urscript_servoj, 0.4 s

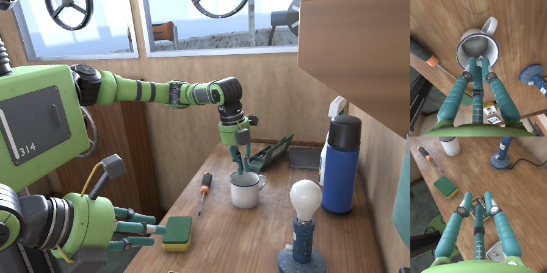R joints 25 52 -20 133 -104 65 -36, 443 -103 201, 42 70 -58, 89 -19 41, 25. L joints 60 53 -55 102 68 -98 -42, 505 286 111, 14 3 -99, 98 13 15, 12. Torso joints 771. Camera 682 -423 522, -34 86 -38, 94 34 -8
servoj([0.4392, 0.9093, -0.3563, 2.3188, -1.8202, 1.1279, -0.6362]) # right
rq_move(192) # right
servoj([1.0418, 0.9288, -0.9596, 1.7851, 1.1831, -1.7071, -0.7302]) # left
rq_move(225) # left
set_torso([0.771])

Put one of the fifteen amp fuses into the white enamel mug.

servoj([0.4390, 0.9096, -0.3559, 2.3208, -1.8207, 1.1280, -0.6348]) # right
servoj([0.9937, 0.8299, -1.0116, 1.5515, 1.1869, -1.6690, -0.8436]) # left
rq_move(229) # left
